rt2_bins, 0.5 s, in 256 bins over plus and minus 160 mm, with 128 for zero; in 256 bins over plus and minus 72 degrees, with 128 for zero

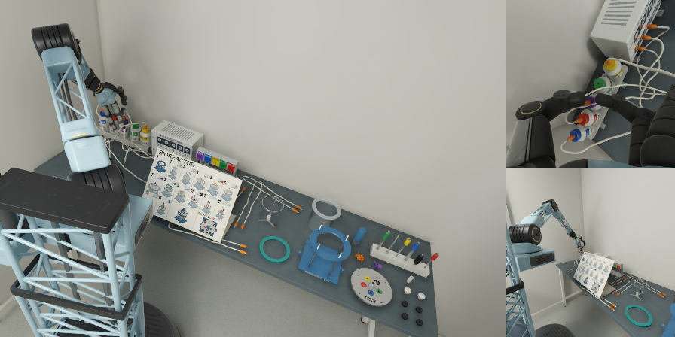R 869 312 1064, 54 -41 -74, -84 -20 -50, 14, tips 0 -20 158, 30 131 151, 0 18 160, -30 125 157. Base. Camera -588 -432 2015, 78 1 -62, 15 -97 17

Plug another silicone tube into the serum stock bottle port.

0 95 100 119 169 127 79 231 128 128 128 128 122 136 128 128 128 128 128 128 128 128 128
